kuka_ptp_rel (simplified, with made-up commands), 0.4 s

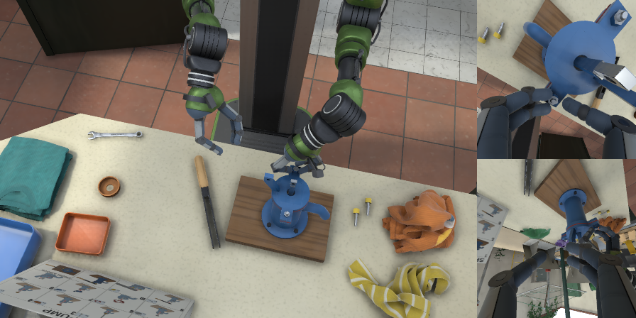R joints -20 -11 125 -21 -60 -100, 517 -53 326, 48 53 -71, -74 67 0, 30, tips 0 -24 146, 12 23 147, -12 23 146. L joints -4 -1 105 37 -79 124, 498 118 209, 4 -7 -100, 48 -87 9, 13, tips 0 16 128, 12 -14 130, -12 -14 130. Torso joints 831. Camera 1038 64 1277, -45 -8 -89, -18 98 1

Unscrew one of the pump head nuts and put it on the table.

R: GRIP(30.1)
L: GRIP(4.0)
L: SET_thumb({thumb_x 0.0, thumb_y -6.2, thumb_z 0.3})
L: SET_index({index_x 0.0, index_y 5.5, index_z 0.8})
L: SET_middle({middle_x 0.0, middle_y 5.6, middle_z 0.5})
